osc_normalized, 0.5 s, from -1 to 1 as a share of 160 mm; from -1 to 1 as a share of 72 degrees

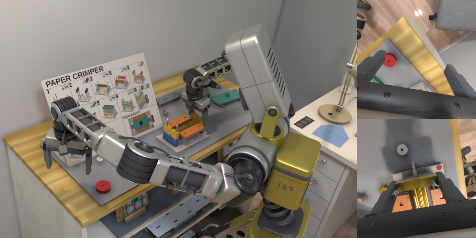R 362 -274 88, -10 -29 -95, -94 33 0, 71. L 539 324 170, 0 0 -100, 94 34 0, 110. Base. Camera -96 1053 1016, 31 -77 -56, -89 -44 10

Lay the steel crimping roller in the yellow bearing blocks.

[0.001, 0.000, 0.075, -0.001, -0.002, 0.000, -0.56, 0.000, 0.000, 0.000, 0.000, 0.000, 0.000, -1.00, 0.000, 0.000, 0.000]
